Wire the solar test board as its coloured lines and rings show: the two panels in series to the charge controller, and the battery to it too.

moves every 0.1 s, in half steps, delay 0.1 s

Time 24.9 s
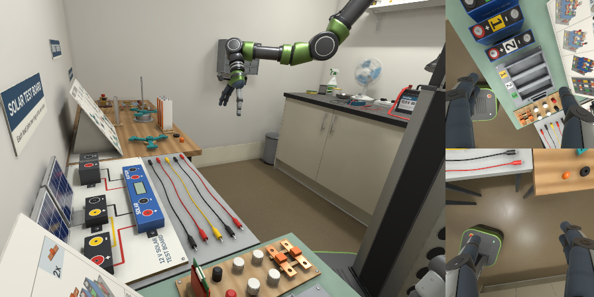C522 R514550495487599501456494590126t500425646i512574647m488574647e598484495 L564550283490599490401490503126t500575645i512426647m488426647e637496358

R501498501 L501498501
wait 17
R504500501t500501500i500499500m500499500 L503498503t500499500i500501500m500501500
R508498500499502501500t500509500i500491500m500491500 L501496517499508501500t500491500i500509500m500509500
R513496498499504504500t500512500i500488500m500488500 L496494537494518503500t500488500i500512500m500512500
R525492496496508510500t500511500i500489500m500489500 L489486577490536505500t500489500i500511500m500511500
R536488493495510514500t500510499i500490499m500490499 L485478611485552508500t500489500i500511500m500511500
R548484492492512517500t500511500i500489500m500489500 L484470634483564509500t500489500i500511500m500511500
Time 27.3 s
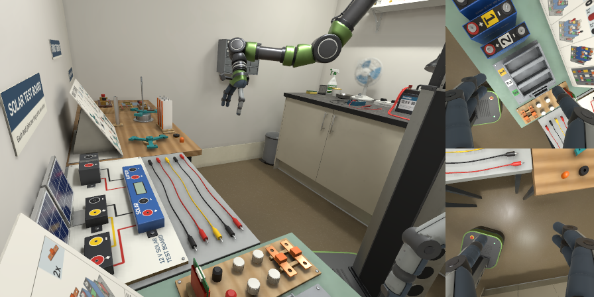C522 R517549494483598500460493591103t500439646i512559647m488559647e605488494 L562549293486598487403489520104t500561646i512440647m488440647e641497365

R552480491492514517500t500511500i500489500m500489500 L484466639482568511500t500489500i500511500m500511500
R556478489491514519500t500505500i500497500m500497500 L482464635485570511500t500497500i500502500m500502500
R559476486492514520500t500518500i500487500m500487500 L481464631485570511500t500483500i500513500m500513500
R562474486492516520500t500502500i500498500m500498500 L480466628488570510500t500499500i500501500m500501500
R566470484491518522500t500516498i500486499m500486499 L482468630486570512500t500484499i500513500m500513500
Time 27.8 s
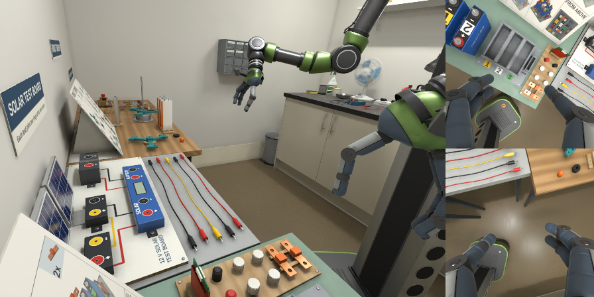C522 R528545492469595497470494595072t500456646i512545647m488545647e625495491 L557541322472595485426488567074t500545646i512454647m488454647e650498376

R571468484491520522500t500495500i500503500m500503500 L488470632485570513500t500504499i500498499m500498499
R577466484491520524500t500495500 L494472638482570516500
R583464483491522524500t500491500 L502472643482568519500i500495500m500495500
R585462480490522526500 L509472644483564522500
R583460481491522524500 L516474634483558525500i500499500m500499500
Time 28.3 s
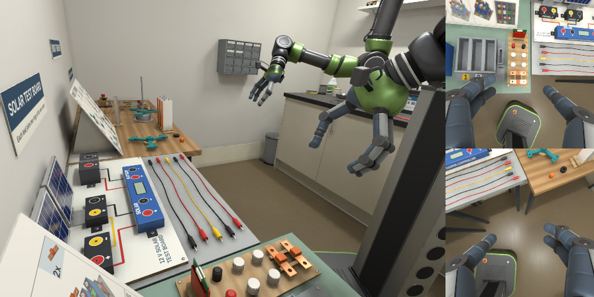C522 R546536488451587497488497599080t500451645i512548647m488548647e651498484 L555535355453588492474494596080t500549645i512452647m488452647e660497382

R576462482491520522500 L522474618484552523500
R556468486494514516500 L520480588488538519500
R538478491496510510500 L516484560494526513500
R518488495 L507492531
L502496513500506503500
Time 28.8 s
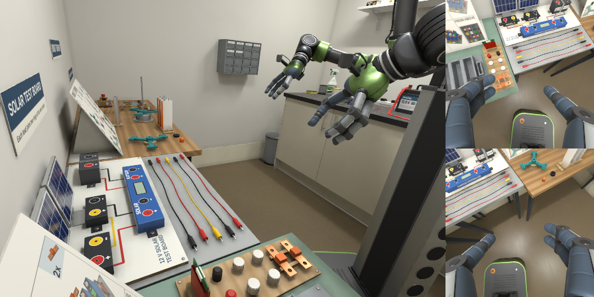C522 R555531485442582499497500600080t500451645i512548647m488548647e669495479 L558531370442582498496500600080t500549645i512452647m488452647e671495384

hold
L500500500
hold
hold
hold
R503498500 L504498498
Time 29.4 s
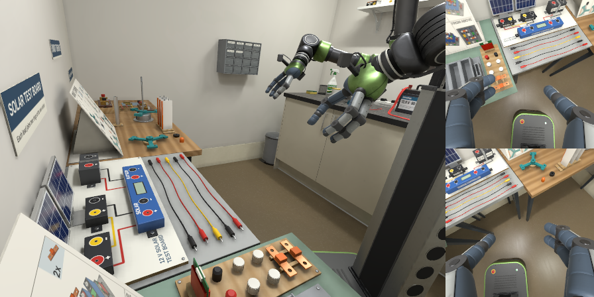C522 R555531485442582499498500600080t500451645i512548647m488548647e669495478 L558531370442582499497500600080t500549645i512452647m488452647e671495384

R504498501
hold
R503500500
hold
hold
hold
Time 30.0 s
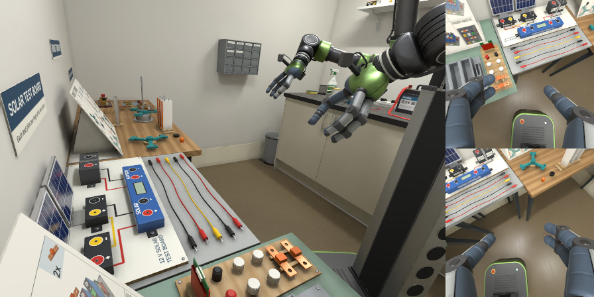C522 R555531485442582499497500600080t500451645i512548647m488548647e669495478 L558531370442582499497500600080t500549645i512452647m488452647e671495384

R503502500 L503502500
R503514500e500514500 L503514500e501514501
R503530500e500532500 L503530500e500530500
R501548501e500548500 L501548501e500546500
R500560500e500552500 L501560501e500552500
R500562500e500552500 L500562500e501552501
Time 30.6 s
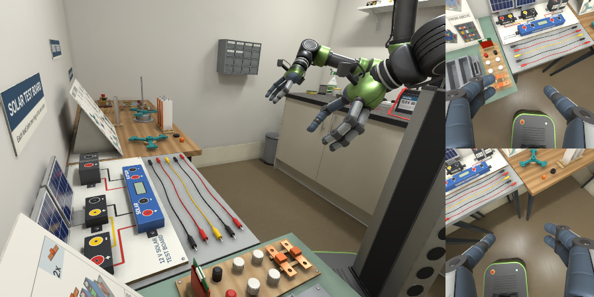C522 R556538485442582499498500600080t500451645i512548647m488548647e669501478 L558538370442582499497500600080t500549645i512452647m488452647e671501384

R501556499e500552500 L503556500e500552500
R503552500e501552499 L503552500e500552500
R503550500e500552500 L503550500e500552500
R501550501e500552500 L501550501e500552500
R501548501e499552499 L500550500e500552500
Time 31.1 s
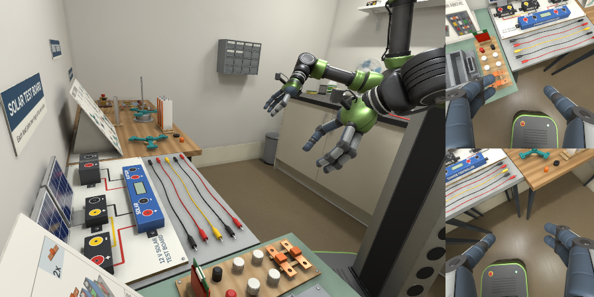C522 R556550485442582499497500600080t500451645i512548647m488548647e669512478 L559550370442582499497500600080t500549645i512452647m488452647e672512384

R500548500e500552500 L500550500e500552500
R501542499e500552500 L501542499e500552500
R501530499e497544500 L503530500e500544500
hold
hold
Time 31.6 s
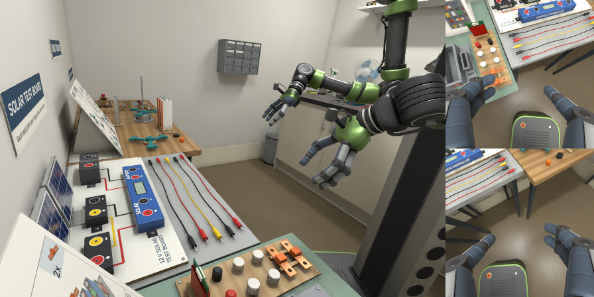C522 R556558485442582499497500600080t500451645i512548647m488548647e669522478 L559558370442582499497500600080t500549645i512452647m488452647e672522384

hold
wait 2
B501499501
B506496504
B514492510
B524487516
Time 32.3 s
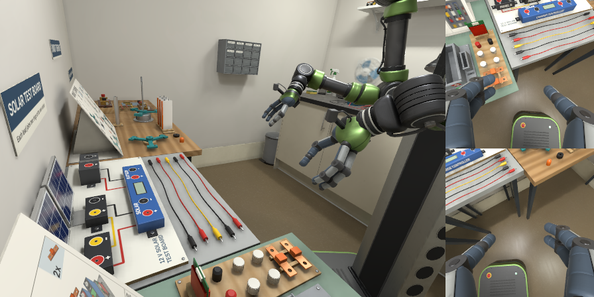C522 R554558485442582499497499600080t500451645i512548647m488548647e666522480 L558558370442581498496499600080t500549645i512452647m488452647e670522385

B532482521
B539477526
R493504505 B546474531
B552472535
B556470538
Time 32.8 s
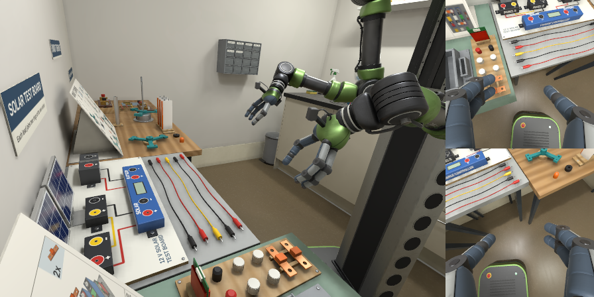C522 R530558485443582493488500599080t500451645i512548647m488548647e640522490 L544558371442582493488500599080t500549645i512452647m488452647e653522396

B560467540
L499500499 B563466542
B565465544
B565465544
B564465543
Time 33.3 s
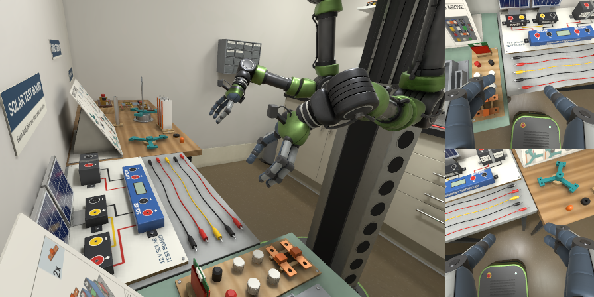C522 R491558479444582485473500596080t500451645i512548647m488548647e599522501 L522558368444582485473500596080t500549645i512452647m488452647e625522410

B562466542
B558468540
B554470537
B549473533
B543476529
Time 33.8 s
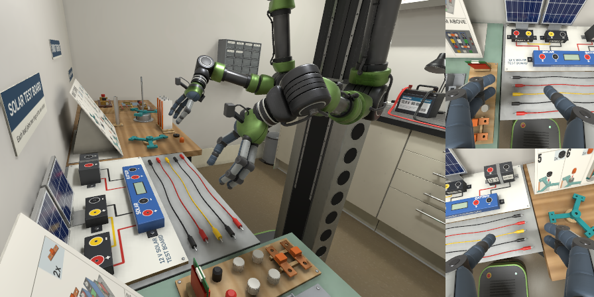C522 R455559469447582477460500592080t500451645i512548647m488548647e560522505 L501558363447582477460500592080t500549645i512452647m488452647e598522418

B536480524
B528484519
B520488514
B512493509
hold
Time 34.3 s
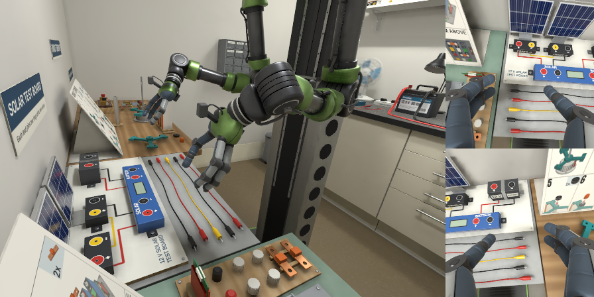C522 R437559461449582473453500588080t500451645i512548647m488548647e542522505 L490558359449582473453500588080t500549645i512452647m488452647e586522422

hold
hold
hold
hold
hold
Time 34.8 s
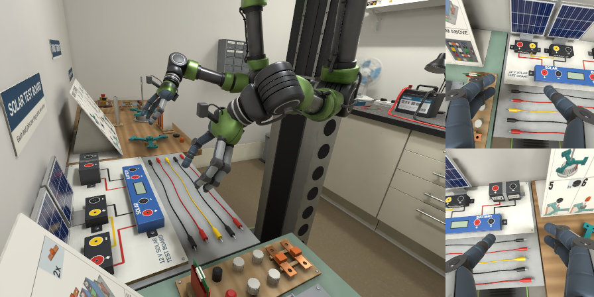C522 R437558460449582473453500588080t500451645i512548647m488548647e541522505 L491558359449582473453500588080t500549645i512452647m488452647e586522421

hold
hold
hold
R503506500506496500500t500503500i500498500m500498500 L503506500497504494500t500497500i500503500m500503500
R504514501514488499500t500511492i500490492m500490492 L503514503492510488500t500489490i500511490m500511490
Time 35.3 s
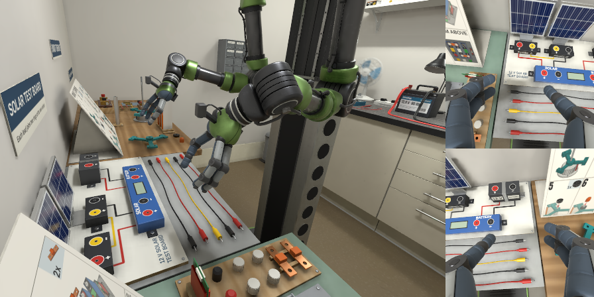C522 R437558460449582473453500588080t500451645i512548647m488548647e541522505 L490558359449582473453500588080t500549645i512452647m488452647e585522421

R507528504530476497500t500512489i500489490m500489490 L506528505485524475500t500487488i500512489m500512489
R513538506544466497500t500513485i500487485m500487485 L512538511478536461500t500487486i500513486m500513486
R520544510554458495500t500511490i500489490m500489490 L520544513474544454500t500489491i500511491m500511491
R528544514556454495500t500511495i500489494m500489494 L528544517472546450500t500489495i500511495m500511495
R536542520558454496500t500510498i500490498m500490498 L536544522471546449500t500490498i500509498m500509498
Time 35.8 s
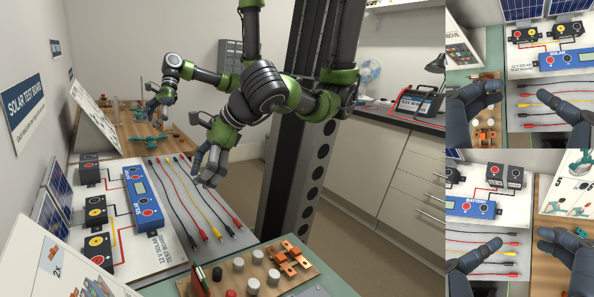C522 R439566462455588486436479573044t500469630i512530632m488530632e534524506 L493565360462588471475521595043t500530630i512471631m488471631e583524415

R544540523558454496500t500513499i500488499m500488499 L541542526471546449500t500488500i500512500m500512500
R551542525559454494500t500504499i500498499m500498499 L547542529472546447500t500498499i500502499m500502499
R552540526559454494500t500510495i500492497m500492497 L548540530471544449500t500490495i500508497m500508497
R554540527559454494500t500505500i500495500m500495500 L550540532471546449500t500495500i500505500m500505500
R554540527558454496500t500503502i500496501m500496501 L551540533471546449500t500491497i500507498m500507498
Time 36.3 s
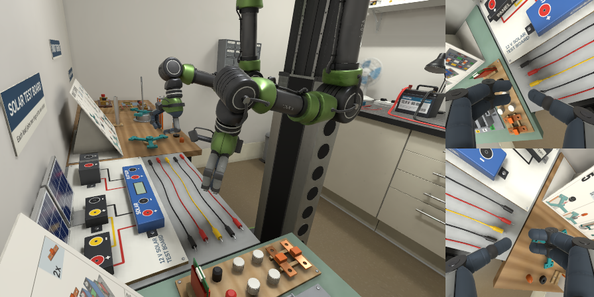C522 R448575467458590510416457533019t500483627i512519629m488519629e532524509 L502575366485591460519542589019t500518627i512482629m488482629e584524410

R555542529557454497500t500499502i500500501m500500501 L554542533471546452500t500501503i500501502m500501502
R554544527554454500500t500509495i500493497m500493497 L554544533467546456500t500496499i500503499m500503499
R551546527551454503500t500501500i500498500m500498500 L550546532466546461500t500490495i500508497m500508497
R548546525548454506500t500504498i500496499m500496499 L547546529467546465500t500501502i500500501m500500501
R544548523543458504500t500496503i500501502m500501502 L541548526473540467500t500505503
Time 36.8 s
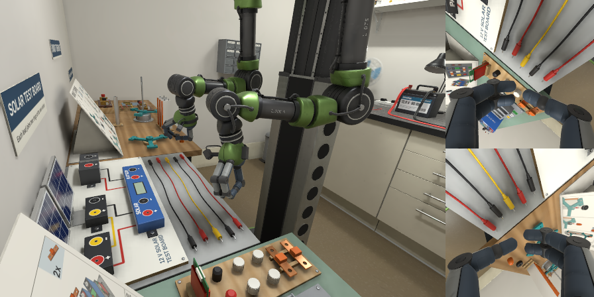C522 R459584474451582531413454484008t500488627i512513629m488513629e531523516 L513584372498581442562547563002t500508625i512489628m488489628e589523406

R538550521537466501500i500501501m500501501 L536550522479534470500
R526542516527480497500 L526544516488520478500
R516532509517490496500 L516532509494510486500
R509518502 L507518504498502493500
L503508503
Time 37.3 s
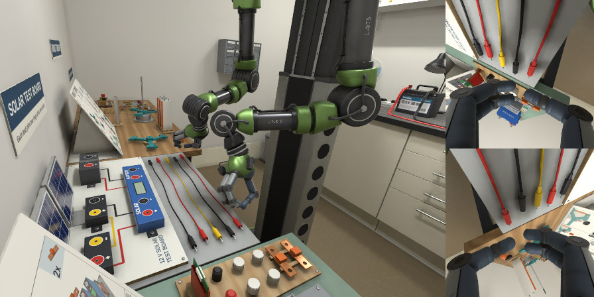C522 R465593477444574538419460457012t500485629i512514631m488514631e529523518 L519593376500574432580541544013t500515629i512486631m488486631e589523403

hold
L501500501
R500500500
hold
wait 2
R501508501501502499500 L501508501501500499500
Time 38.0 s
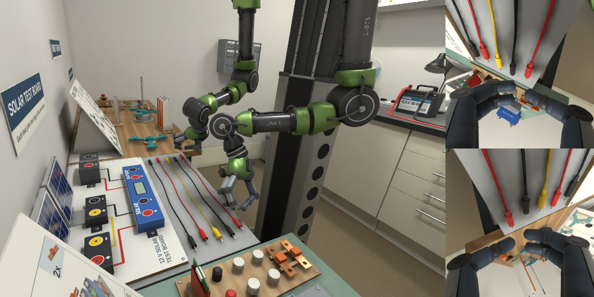C522 R465594477444574538419461457012t500485629i512514631m488514631e528523517 L520594376500574432580540544013t500515629i512486631m488486631e588523403

R503516503 L501516501
R503530503503500497500 L500530500501500496500
R504538501504500496500 L501538499501500493500
R503540500505500494500 L500540500501500490500
R501538499505500494500 L500536500501502490500
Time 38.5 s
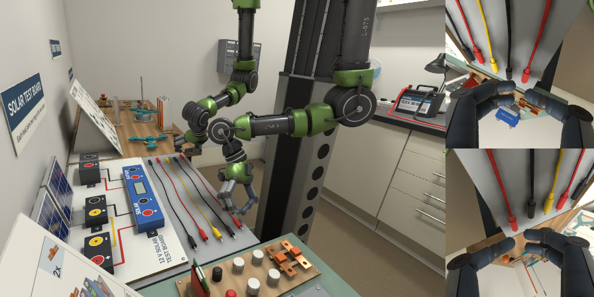C522 R466599477446574540418463457012t500485629i512514631m488514631e527524515 L520599376503574433581537544013t500515629i512486631m488486631e585524403

R500528500 L500528500
R500520500 L501520501
R501510501501500499500 L503510500
hold
hold
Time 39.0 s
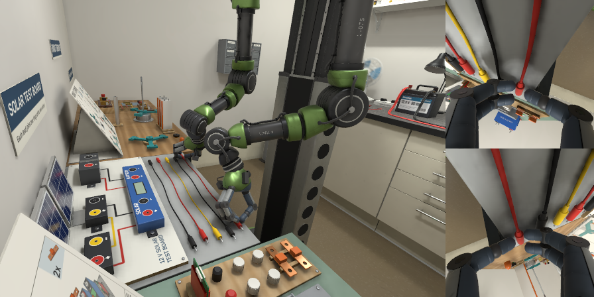C522 R466604477448574542417466456011t500486629i512514631m488514631e525524512 L520604376505574433583534544012t500515629i512486631m488486631e582524403

Rt500498501
hold
Rt500502501i500496500m500496500 Lt500497501i500504500m500504500
Rt500504501i500495500m500495500 L501502501t500496501i500505500m500505500
Ri500495500m500495500 Lt500496501i500505500m500505500
Rt500499501i500501500m500495500 Lt500501501i500500499m500505500
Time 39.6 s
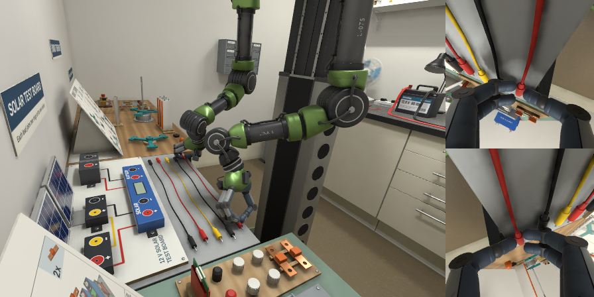C522 R466604477448574542417467456006t500488629i512512631m488511631e525524512 L520604376505574433583534544006t500512629i512488631m488489631e582524403

Rt500498500m500495500 Lt500501500i500500499m500505500
Rt500501500i500499499m500498500 Lt500499500i500502499m500501500
Rt500508496i500493497m500496497 Lt500495498i500504499m500502499
Rt500515491i500488494m500491494
Rt500518486i500485491m500488492 L500502500m500502498
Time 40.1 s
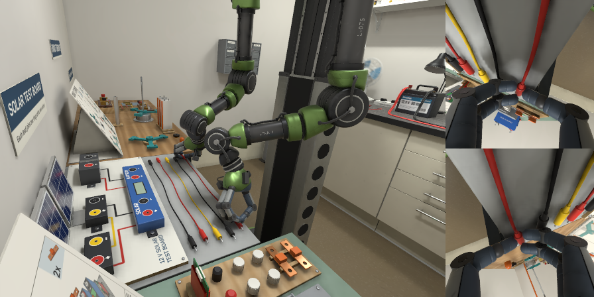C522 R466604477448574542417467456001t500490629i512512631m488506629e525524512 L520604376505574433583534544005t500511630i512488631m488491631e582525403

Rt500513490i500486492m500492495 Lt500497498i500504498m500503498
Rt500512491i500483490 L500502500
Rt500509495i500485492m500498499 Lt500496498i500505498
Rt500505498i500488494m500501501
Rt500503499i500490495m500502501 Lt500495497i500506497m500502499
